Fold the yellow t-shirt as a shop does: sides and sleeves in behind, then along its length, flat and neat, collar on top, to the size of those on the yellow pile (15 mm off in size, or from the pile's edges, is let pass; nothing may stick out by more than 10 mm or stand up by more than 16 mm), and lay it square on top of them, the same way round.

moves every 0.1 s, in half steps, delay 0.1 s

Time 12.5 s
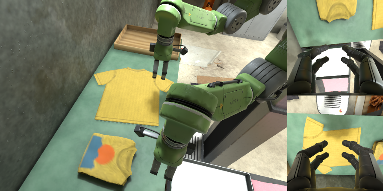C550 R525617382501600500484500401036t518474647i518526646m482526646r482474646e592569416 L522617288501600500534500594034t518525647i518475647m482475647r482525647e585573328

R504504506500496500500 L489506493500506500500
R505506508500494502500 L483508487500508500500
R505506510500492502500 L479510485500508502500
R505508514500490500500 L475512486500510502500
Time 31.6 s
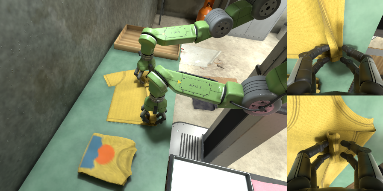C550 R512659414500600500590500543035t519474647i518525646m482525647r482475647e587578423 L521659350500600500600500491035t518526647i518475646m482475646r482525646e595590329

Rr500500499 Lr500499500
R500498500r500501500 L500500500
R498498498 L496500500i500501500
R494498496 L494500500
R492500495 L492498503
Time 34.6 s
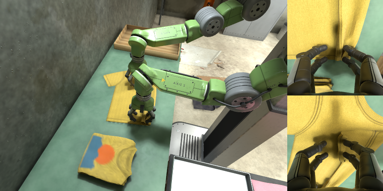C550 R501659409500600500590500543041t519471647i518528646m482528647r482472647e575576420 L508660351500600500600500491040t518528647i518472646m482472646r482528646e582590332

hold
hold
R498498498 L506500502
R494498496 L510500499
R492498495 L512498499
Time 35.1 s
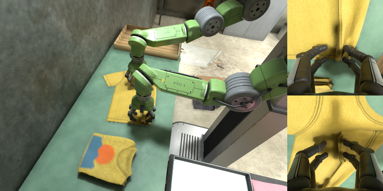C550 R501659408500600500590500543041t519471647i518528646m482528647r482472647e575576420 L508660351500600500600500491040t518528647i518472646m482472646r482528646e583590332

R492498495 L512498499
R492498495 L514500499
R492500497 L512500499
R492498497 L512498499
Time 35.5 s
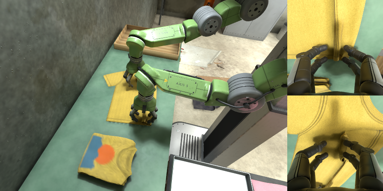C550 R499659407500600500590500544041t519471647i518528646m482528647r482472647e572575419 L510660351500600500600500491040t518528647i518472646m482472646r482528646e585590332

R494498496 L512498501
R494498494 L514500499
R492500495 L512498499
R492498497 L512498499
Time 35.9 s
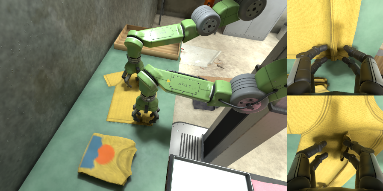C550 R497659406500600500590500543041t519471647i518528646m482528647r482472647e570575419 L513660351500600500600500491040t518528647i518472646m482472646r482528646e587590331

R492498497 L512500501
R494500496 L512500499
R492498495 L512498499
R492498495 L512498499
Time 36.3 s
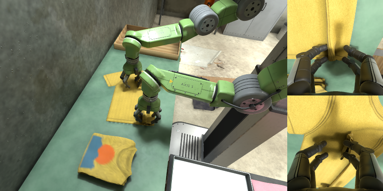C550 R495659405500600500590500543041t519471647i518528646m482528647r482472647e568574418 L515660350500600500600500491040t518528647i518472646m482472646r482528646e589590331

R494498496 L512500501
R496498498
L504498500
hold
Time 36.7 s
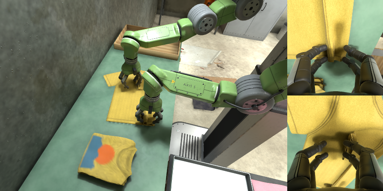C550 R493659405500600500590500543041t519471647i518528646m482528647r482472647e566573418 L516660351500600500600500491040t518528647i518472646m482472646r482528646e591590330

R502498500
hold
R502494500 L502496502
R502488500 L502492502
R504486502 L500488500
R510486505 L498486500
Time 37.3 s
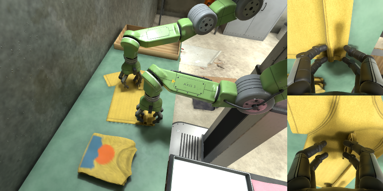C550 R493658405500600500590500543041t519471647i518528646m482528647r482472647e566573418 L516659351500600500600500491040t518528647i518472646m482472646r482528646e591590330

R517490509 L498482500
R521494511 L496478500
R525502512 L492476501
R525506510 L488478501
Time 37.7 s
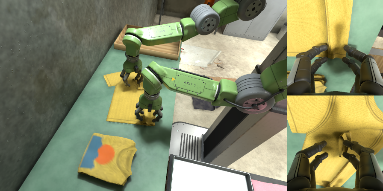C550 R496656406500600500590500543041t519471647i518528646m482528647r482472647e569574419 L515656350500600500600500491040t518528647i518472646m482472646r482528646e590589330

R519510509 L482480501
R512512505 L478480502
R502510502 L472482502
R496508498 L468484502
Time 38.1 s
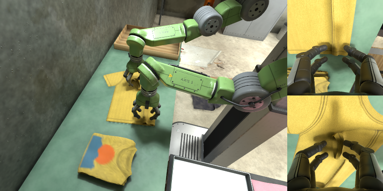C550 R499658408500600500590500543041t519471647i518528646m482528647r482472647e573575420 L512652351500600500600500491040t518528647i518472646m482472646r482528646e587588331

R492504495 L462486503
R489502493 L460486503
R490502495 L458490501
R490500495 L456492503
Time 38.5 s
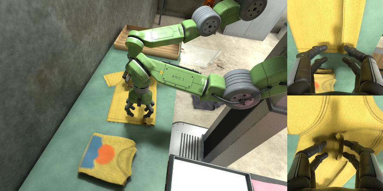C550 R497659407500600500590500544041t519471647i518528646m482528647r482472647e571575419 L504649351500600500600500491040t518528647i518472646m482472646r482528646e579587333

R490500495 L452494503
R490502495 L452494503
R490502495 L454498501
R492502495 L454498503
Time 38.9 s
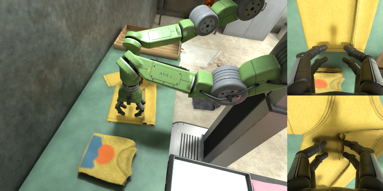C550 R495660406500600500590500543041t519471647i518528646m482528647r482472647e568574418 L494648352500600500600500491040t518528647i518472646m482472646r482528646e569586335

R492498495 L456500503
L458500503
R500494500 L462502503
R502492500 L466502502
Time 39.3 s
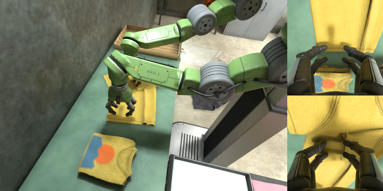C550 R493660405500600500590500543041t519471647i518529646m482528647r482472647e565573418 L484648352500600500600500491040t518528647i518472646m482472646r482528646e560584337

R500484500 L470504502
R500478500 L472502502
R498472498 L478502502
R496470496 L482502503
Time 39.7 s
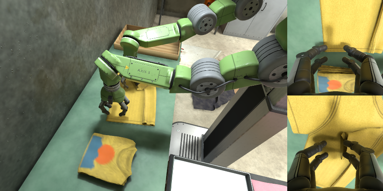C550 R493658404500600500590500543041t519471647i518528646m482528647r482472647e566573418 L477649352500600500600500491040t518528647i518472646m482472646r482528646e553582338

R489468493 L486504503
R483470491 L488502501
R477472490 L492502501
R477478490 L494500500
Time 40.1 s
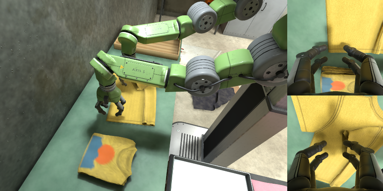C550 R490652403500600500590500543041t519471647i518528646m482528647r482472647e564570417 L474650353500600500600500491040t518528647i518472646m482472646r482528646e550581338

R481482489 L496500502
R485486491
R492492497
hold
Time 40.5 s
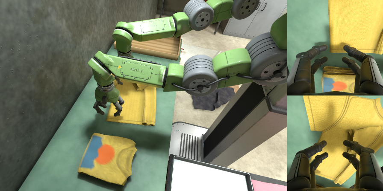C550 R485648401500600500590500543041t519471647i518528646m482528647r482472647e560567415 L472651353500600500600500491040t518528647i518472646m482472646r482528646e548580338

L502498500
hold
hold
R502498500
R519498509
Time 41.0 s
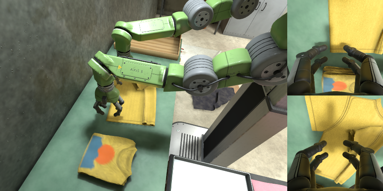C550 R485648401500600500590500543041t519471647i518528646m482528647r482472647e559567415 L472651353500600500600500491040t518528647i518472646m482472646r482528646e548580338

R546496525
R569498537
R575498539
R571502535
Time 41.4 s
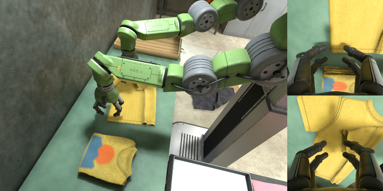C550 R492647405500600500590500543041t519471647i518528646m482528647r482472647e568570418 L472651353500600500600500491040t518528647i518472646m482472646r482528646e548580338

R565506533
R558510528
R550512522e545504511
R543514517 Le498500500
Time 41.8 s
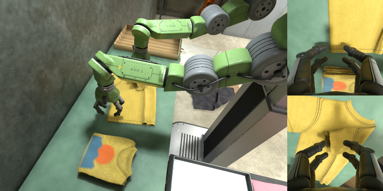C550 R505648411499600500590501543041t519471647i518529646m482528647r482472647e582575422 L472650353500600500600500491040t518528647i518472646m482472646r482528646e548580338

R537516513
R533520512
R523518508
R518522505
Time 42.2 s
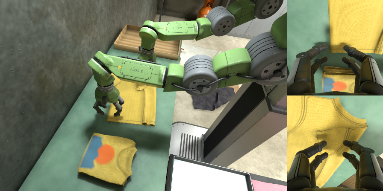C550 R513652414500600500590500543041t519471647i518529646m482528647r482472647e589576423 L472650353500600500600500491040t518528647i518472646m482472646r482528646e548581338

R512522501
R508520501
R506518500
R506516500
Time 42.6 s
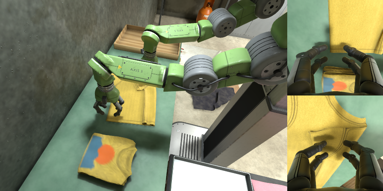C550 R515657415500600500590500544041t519471647i518528646m482528647r482472647e591578424 L472651353500600500600500491040t518528647i518472646m482472646r482528646e548580338

R504514500
R504510502
R502506502
hold
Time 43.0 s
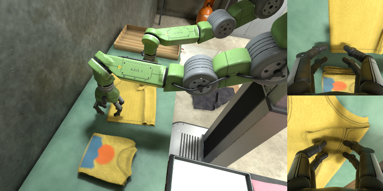C550 R516660415500600500590500543041t519471647i518528646m482528647r482472647e591579424 L472651353500600500600500491040t518528647i518472646m482472646r482528646e548581338

R504500500
R506498500
R510498499
R512498499
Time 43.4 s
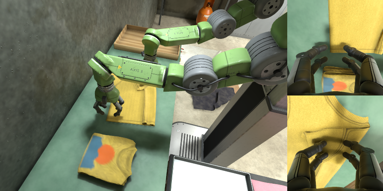C550 R516660415500600500590500543041t519471647i518528646m482528647r482472647e591579424 L472651353500600500600500491040t518528647i518472646m482472646r482528646e548580338

R514500499
R514500499
R514500499
R514498499
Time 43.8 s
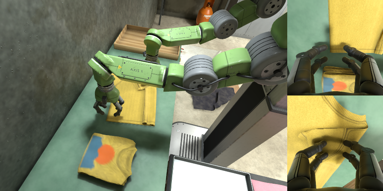C550 R519660415500600500590500543041t519471647i518529646m482528647r482472647e593579424 L472651353500600500600500491040t518528647i518472646m482472646r482528646e548580338

R514500499
R510500499
R508500499
hold
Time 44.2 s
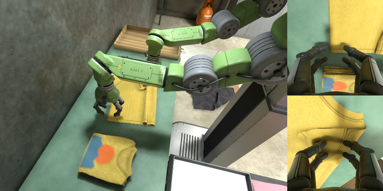C550 R521660415500600500590500543041t519471647i518528646m482528647r482472647e595580424 L472651353500600500600500491040t518528647i518472646m482472646r482528646e548580338

hold
R502498500
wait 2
R500486500t500505500i500496500m500495500r500505500 Lt500495500i500504500m500504500r500496500
R500474500
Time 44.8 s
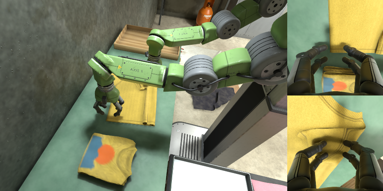C550 R521660414500600500590500543041t519472647i518528646m482528647r482473647e596580424 L472651353500600500600500491040t518528647i518472646m482472646r482528646e548580338

R498466500t500505500i500496500m500495500r500505500 Lt500495500i500504500m500504500r500496500
R496468500t500503500i500496500m500497500 Lt500499500i500501500m500501500r500499500
R490468501t500509497i500488497m500487496r500512496 Lt500495498i500507498m500507498r500493498
R484470501t500501500i500499500m500499500r500501500 Lt500499500i500501500m500501500r500498500
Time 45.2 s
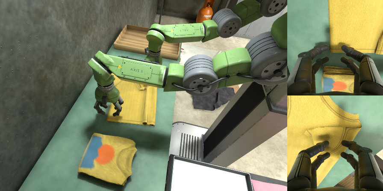C550 R520654414500600500590500543029t519478646i518523646m482522647r482478646e596578424 L472651353500600500600500491030t518523646i518477646m482476646r482524646e548580338

R476472502i500501501 Lt500497499i500503499m500504499r500496499
R470476500e468482496 Lt500493498i500510497m500510497r500490497
R460480501 Lt500500501i500500501m500501500r500499500
R452484501 Lt500503502i500497502m500497502r500504502
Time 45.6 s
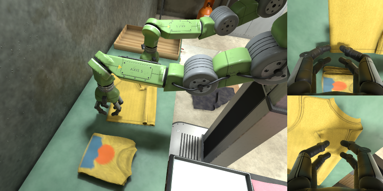C550 R515648415500600500590500543027t519479646i518521647m482521647r482479646e592575424 L472650353500600500600500491016t518517645i518484644m482484644r482515644e548580338

R444488502
R438490502 Li500497501
R436494503
R438496502 Lt500501500
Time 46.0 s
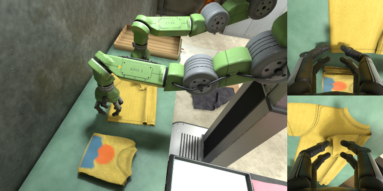C550 R502647415501600500590499543027t519479646i518522647m482521647r482479646e580573423 L472651353500600500600500491026t518521647i518479646m482479647r482521647e548580338

R442498502
R452498501
R466498500
R480498499
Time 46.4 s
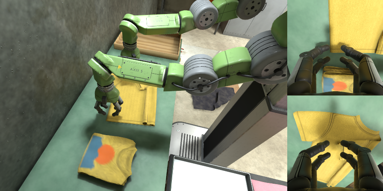C550 R491647415501600500590499543027t519479646i518522647m482521647r482479646e567569422 L472651353500600500600500491027t518522647i518479647m482479647r482521647e548580338

R492498501
hold
hold
hold
